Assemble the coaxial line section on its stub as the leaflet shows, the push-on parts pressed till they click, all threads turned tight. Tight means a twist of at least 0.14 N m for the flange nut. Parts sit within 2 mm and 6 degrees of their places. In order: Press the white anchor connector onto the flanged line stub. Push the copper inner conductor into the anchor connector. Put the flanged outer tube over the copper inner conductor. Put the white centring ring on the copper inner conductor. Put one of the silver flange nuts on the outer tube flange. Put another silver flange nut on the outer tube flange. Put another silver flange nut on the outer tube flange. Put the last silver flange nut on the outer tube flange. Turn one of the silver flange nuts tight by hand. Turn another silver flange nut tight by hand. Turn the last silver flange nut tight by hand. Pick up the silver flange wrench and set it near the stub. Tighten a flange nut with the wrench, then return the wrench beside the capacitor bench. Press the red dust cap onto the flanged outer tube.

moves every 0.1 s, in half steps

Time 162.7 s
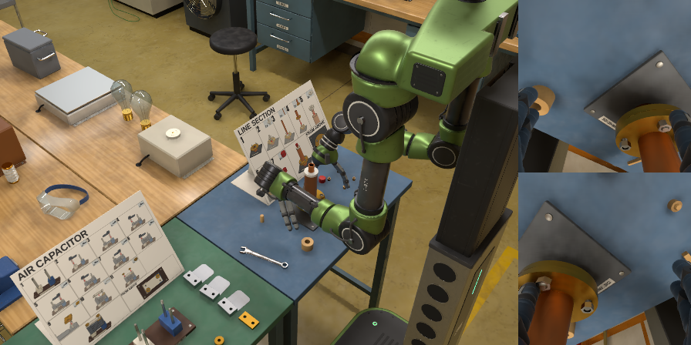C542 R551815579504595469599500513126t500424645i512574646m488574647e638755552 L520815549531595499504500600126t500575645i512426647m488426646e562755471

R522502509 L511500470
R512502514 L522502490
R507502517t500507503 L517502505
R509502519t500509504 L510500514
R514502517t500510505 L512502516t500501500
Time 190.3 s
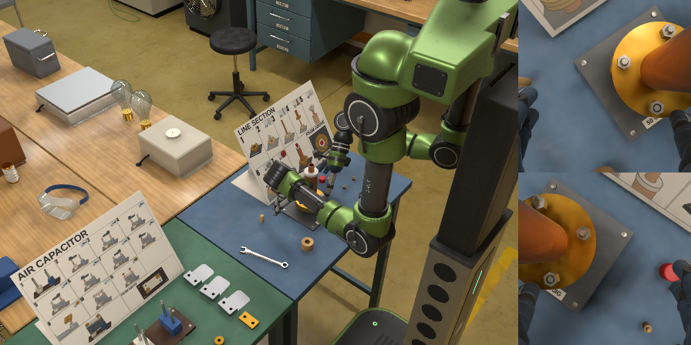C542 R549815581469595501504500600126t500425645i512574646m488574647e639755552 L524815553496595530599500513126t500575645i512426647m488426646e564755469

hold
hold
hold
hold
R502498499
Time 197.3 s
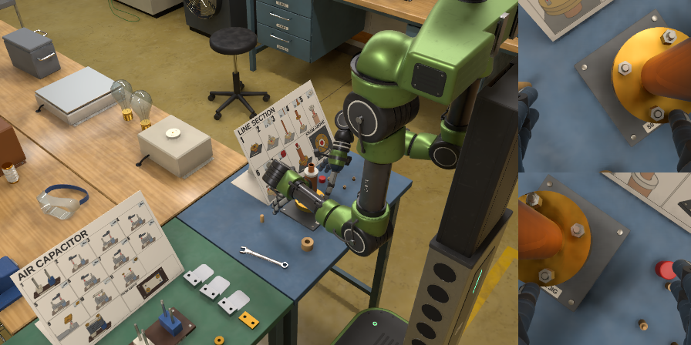C542 R551815584469595501504500600126t500425645i512574646m488574647e639755551 L523815555496595531599500513126t500574646i512426647m488426646e563755470

R506500544 L472502502
R489500528 L481502488
R483500509 L491500483
R486500492 L498500479
R493500483 L496500478t500493503
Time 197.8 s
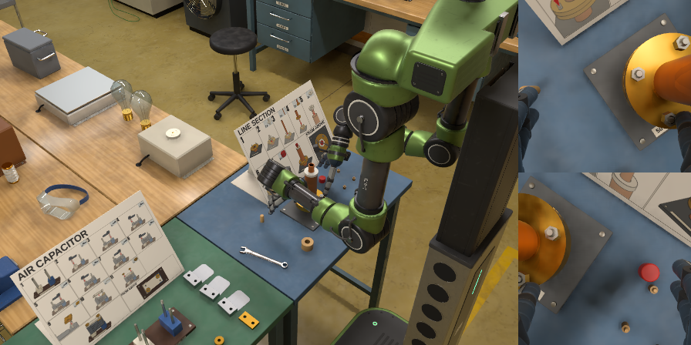C542 R551815589470595501504501600126t500426646i512574646m488574647e636755554 L520815555497595531599499513126t500580643i512426647m488426646e562755471

R493500481t500499500 L491500481t500492503
R489500480 L484500485t500491503
R486500485t500497499 L480500492t500491504
R481498488 L478500496t500490504
R476498495 L482500490
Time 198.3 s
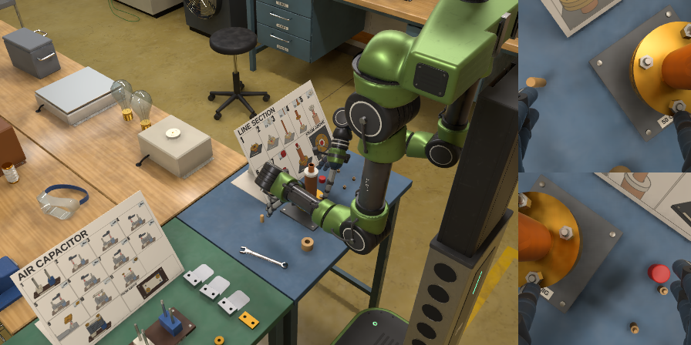C542 R550816585470595500502501600126t500424645i512574646m488574647e636755553 L518815552497595531599499513126t500578644i512426647m488426646e562755472

R475498499 L490500484t500490504
R478498491 L511500485
R487498479t500505503 L531498493t500501500
R509498476t500506503 L543498509t500505498
R531496482t500504502 L542498525t500506498
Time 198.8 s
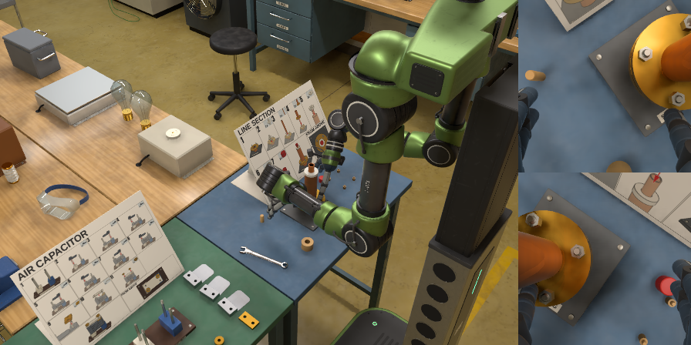C542 R546815583470595501504500600126t500424645i512574646m488574647e636755553 L520815550496595530599500513126t500571647i512426647m488426646e565755469

R543496503t500501500 L524498537
R539498522 L503498539
R522500538 L482500524
R504502543 L472504502
R489502528 L479502487
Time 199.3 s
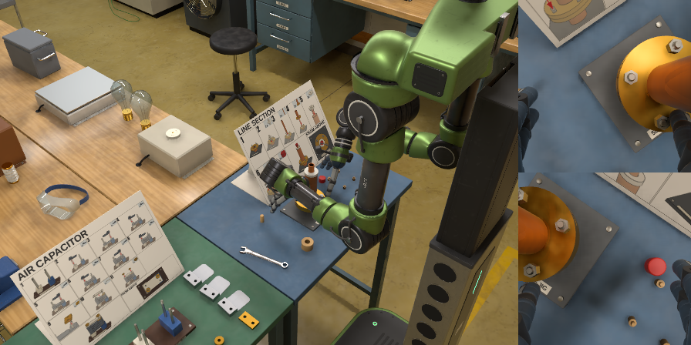C542 R552815588469595501504500600126t500425645i512574646m488574647e638755552 L521815556496595530599500513126t500576645i512426647m488426646e562755472

R483502509 L491500483
R488500490 L498500480t500495502
R493498483 L496500478t500493503
R493498481 L491500481t500492503
R489500480t500497499 L486500485t500491504
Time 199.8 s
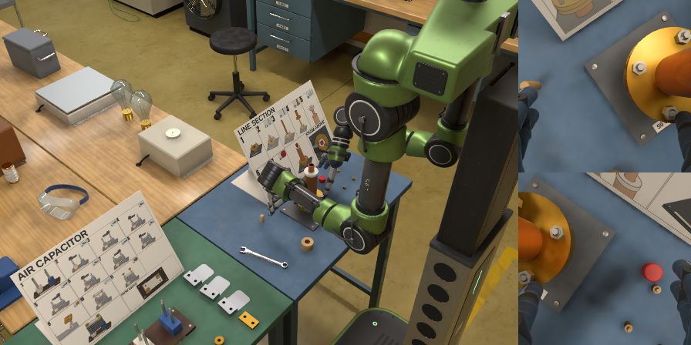C542 R551815588470595501503500600126t500427646i512574646m488574647e636755553 L520815553497595531599499514126t500580643i512426647m488426646e563755471

R484500485 L482502490t500490504
R481500488t500496498 L479500494
R476498495 L480500490t500489504
R475498499 L488498486t500490504
R478498491 L508500486t500493503
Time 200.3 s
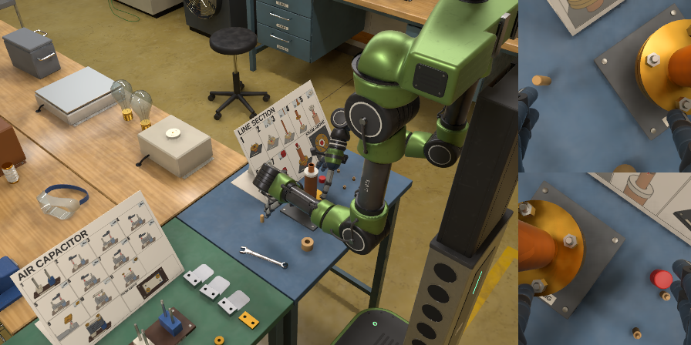C542 R547815585470595500503500600126t500419643i512574646m488574647e635755554 L516815551497595531599499513126t500571647i512426647m488426646e562755471

R488498478t500505503 L532498491t500501500
R509498476t500506503 L546498508t500505498
R531496482 L543498524t500506498
R543496503 L524498537
R539498522 L503500539
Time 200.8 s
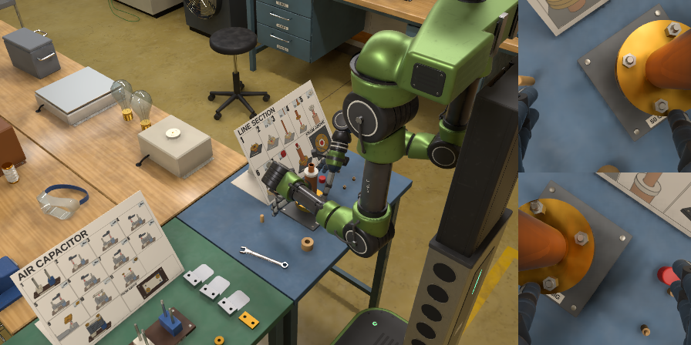C542 R550815582470595501504500600126t500425646i512574646m488574647e639755552 L523815553496595530599500513126t500574646i512426647m488426646e564755469

R522500538 L482500524
R504502543 L472502504
R489502530t500499500 L478502489
R483500509 L491500483
R488500490 L498500479t500495502
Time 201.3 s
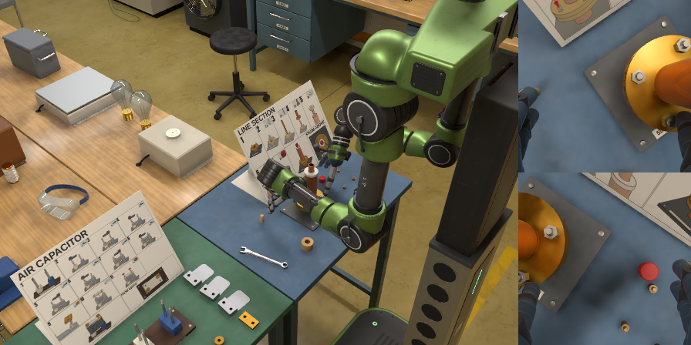C542 R551816590470595501504501600126t500425646i512574646m488574647e636755553 L520816556497595531599499513126t500580643i512426647m488426646e562755472

R493498483 L496500478t500493503
R491500481 L491500481t500492503
R489500480 L486500485t500492503
R484500483t500497498 L480502490t500491504
R481500488 L479502494t500490504
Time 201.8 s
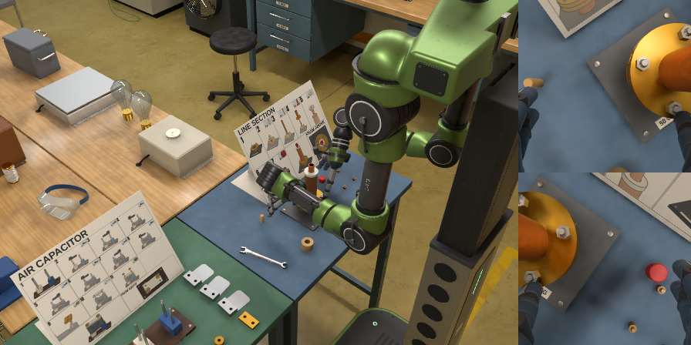C542 R550815586470595500503501600126t500426646i512574646m488574647e637755553 L519815552497595531599499513126t500579643i512426647m488426646e562755471

R476500495t500497498 L482500490
R475498499 L490498484t500490504
R478498489t500503501 L509498484t500493503
R488498478t500505502 L532498491t500501500
R509498476t500506503 L543498509t500505498
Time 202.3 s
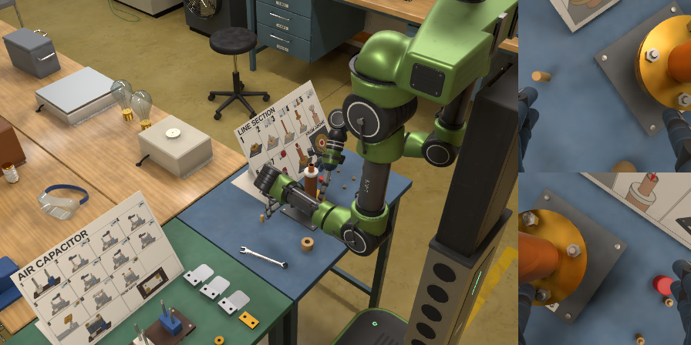C542 R545815584470595501504500600126t500422644i512574646m488574647e635755554 L518815550497595531599499513126t500569648i512426647m488426646e564755469

R529496480 L543498524t500506498
R528496490t500501501 L529498521
R516498494
hold
L500500500
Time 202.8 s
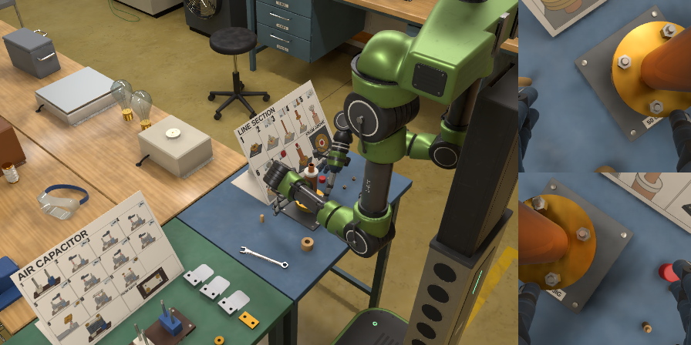C542 R549815581469595501504500600126t500425645i512574646m488574647e639755552 L524815553496595530599500513126t500575646i512426647m488426646e565755469

hold
hold
hold
R515500513 L498498514
R525500528 L490500526
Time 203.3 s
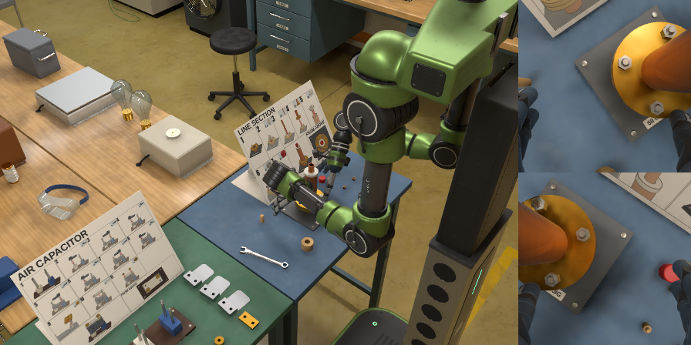C542 R550815582469595501504500600126t500425645i512574646m488574647e639755551 L524815554496595531599500513126t500575646i512426647m488426646e564755469

R521500542 L479500521
R508500544 L472502502
R489500528 L481502488
R481500507 L493500483
R486500490 L498500480t500495502
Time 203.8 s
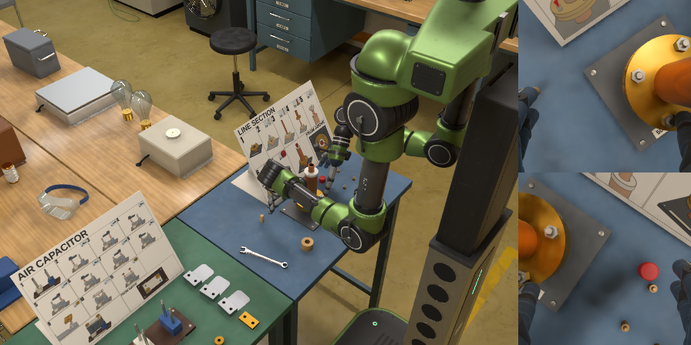C542 R551815589470595501504501600126t500425646i512574646m488574647e636755553 L520816555497595531599499513126t500580643i512426647m488426646e562755472

R493498483 L496500480t500493502
R493500481 L489500480t500492503
R489502480 L484500485t500492503
R484500485t500496498 L482502490t500491504
R481500488 L481502494
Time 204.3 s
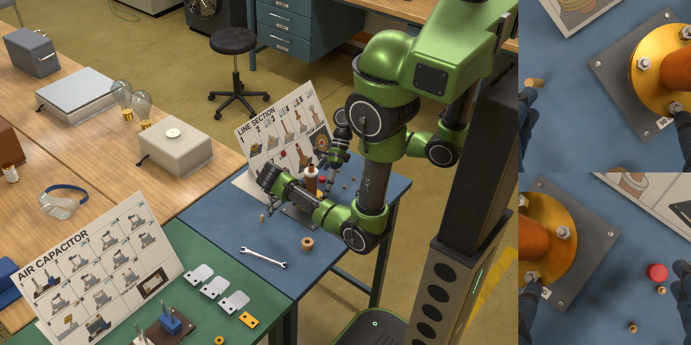C542 R550816586470595500502501600126t500426646i512574646m488574647e636755553 L519815552497595531599499513126t500579643i512426647m488426646e562755471

R476498495t500497499 L482500490t500490504
R475498499 L488498484t500491504
R480498490 L511498485t500493503
R488498478t500505502 L532498491t500501500
R510498474t500506503 L545498510t500505498
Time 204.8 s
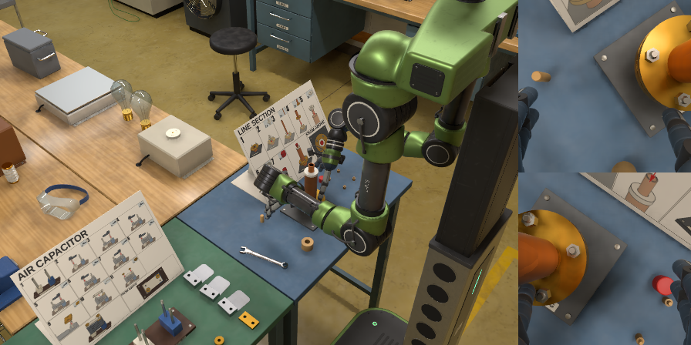C542 R545815584470595501504500600126t500422644i512574646m488574647e635755554 L518815550497595531599499513126t500569648i512426647m488426646e564755469

R531496480 L542498525
R543498503 L524498537t500504498
R539500524t500500499 L503500539t500502499
R521500540t500500499 L482502524
R506500544 L472504502
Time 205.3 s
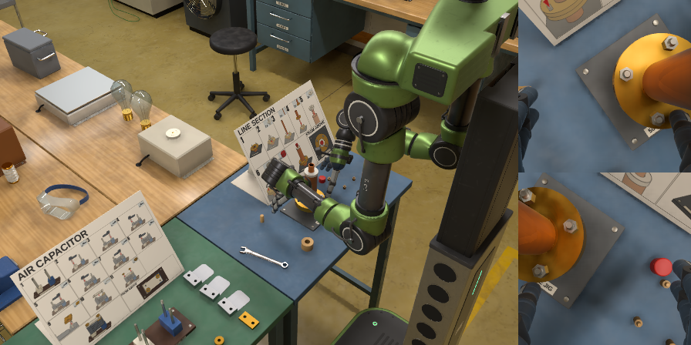C542 R552815585469595501504500600126t500426645i512574646m488574647e639755551 L522815556496595530599500513126t500575645i512426647m488426646e562755471

R489500528 L479502487
R481502507 L491500483
R486502490 L498498479t500495502
R494498486t500499500 L496500478t500493503
R493498481 L491500481t500492504
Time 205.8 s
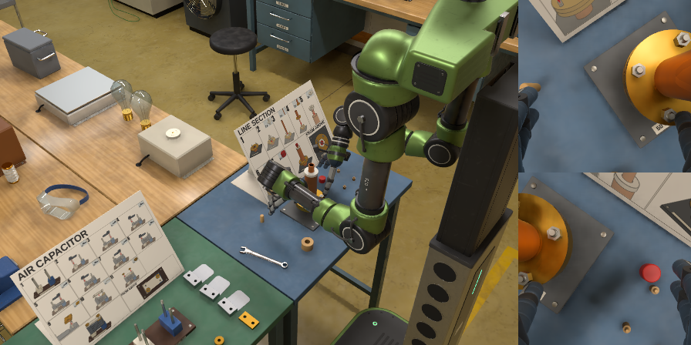C542 R550815589470595501503500600126t500429646i512574646m488574647e636755554 L520815554497595531599499514126t500579643i512426647m488426646e563755471

R489500480t500495499 L486502485t500492504
R484500483t500493498 L482502490t500491504
R481500488t500494498 L479502494
R475500494t500494498 L482500490t500490504
R476500497 L488498484t500490504
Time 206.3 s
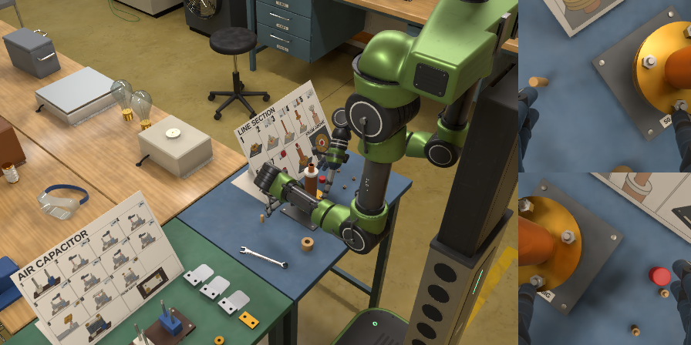C542 R548815585470595500502501600126t500420644i512574646m488574647e636755554 L517815551497595531599499513126t500575645i512426647m488426646e562755472

R479500487t500502501 L509498484
R489498476t500505502 L532498491t500500501
R510496474t500506502 L546498508t500505498
R532496483 L543498524
R543498503 L524498537
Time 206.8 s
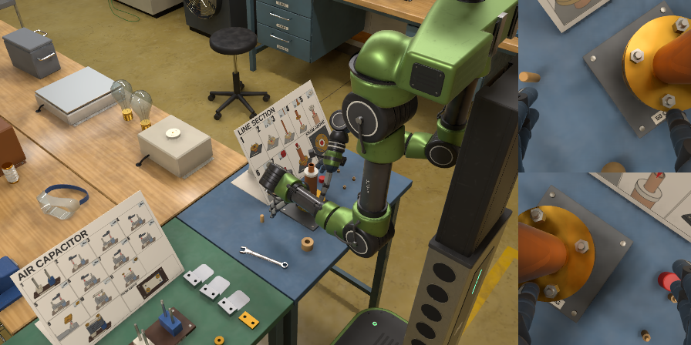C542 R547815582470595501504500600126t500425645i512574646m488574647e638755552 L522815552496595530599500513126t500573646i512426647m488426646e565755468

R539500524 L503500539t500502499
R521500540 L482502524
R506500544 L472502504
R489500528 L478502489
R481500507 L493500483
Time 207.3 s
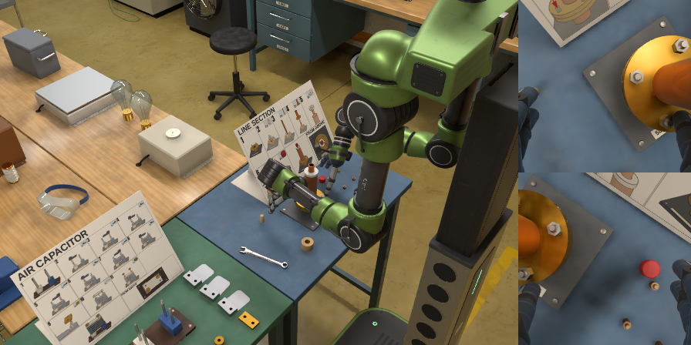C542 R551815589469595501504500600126t500425645i512574646m488574647e637755553 L520816556497595531599499513126t500579644i512426647m488426646e561755472

R486500490 L498500479t500495502
R493500483 L496500478t500493503
R493500481t500497499 L491500481t500493503
R489500480t500494498 L486502485t500492503
R484500483t500492497 L482502490t500492504
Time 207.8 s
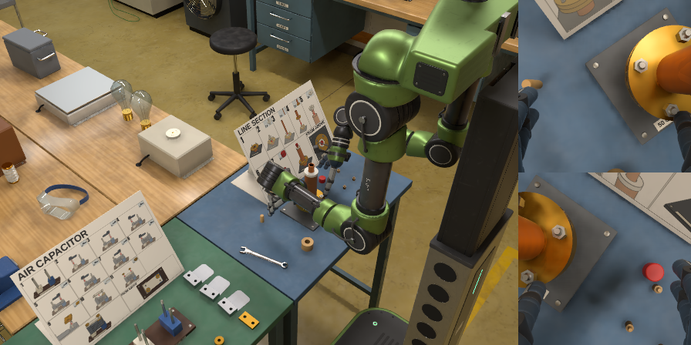C542 R550815587470595500503501600126t500429647i512574646m488574647e636755553 L519815553497595531599499513126t500579644i512426647m488426646e563755471

R479500485t500492497 L479502494t500491504
R475500492 L481500488t500490504
R476500497 L489500482t500490504
R481500488t500502501 L511500485
R490498476t500504502 L534498491t500501500
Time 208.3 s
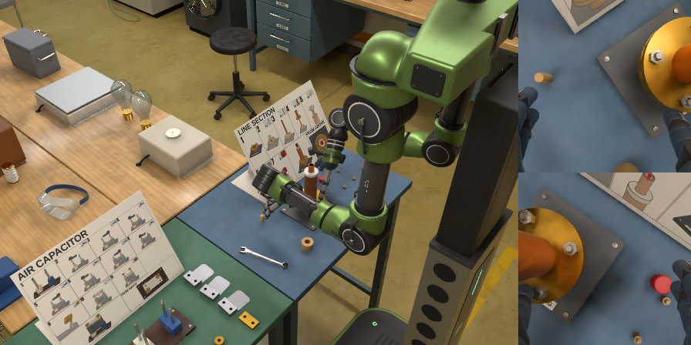C542 R545815585470595501503500600126t500420643i512574646m488574647e635755554 L516816550497595531599499513126t500569648i512426647m488426646e563755471

R512496474t500504502 L545496510t500505498
R531496480t500504501 L544498522
R528498490 L529498521t500504498
Lt500502499
R502500499
